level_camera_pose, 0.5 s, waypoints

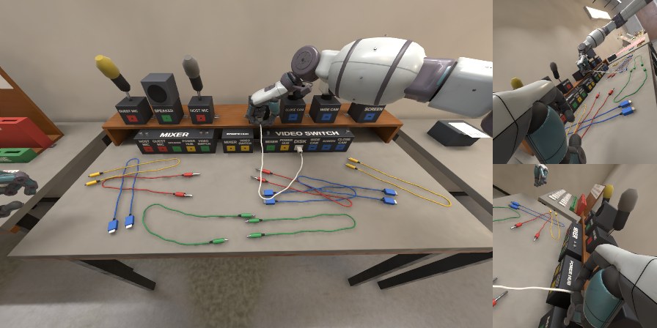R 53 351 570, -9 100 2, -98 -9 17, 0, tips 24 46 133, 28 66 135, 9 56 82. L -570 368 242, 39 87 32, -67 50 -54, 14, tips 24 -34 133, 26 -82 136, 8 -54 93. Base. Head 0 45. Camera 479, 0 71 71, 100 0 0
R513588393491600502402491517000t500500500i500500500m500500500 L358592310539587532433550446014t500500500i500500500m500500500 B500500500 E500500

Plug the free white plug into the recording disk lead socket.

R513587395492600502402491517000t500503499i500497498 Lm500501500
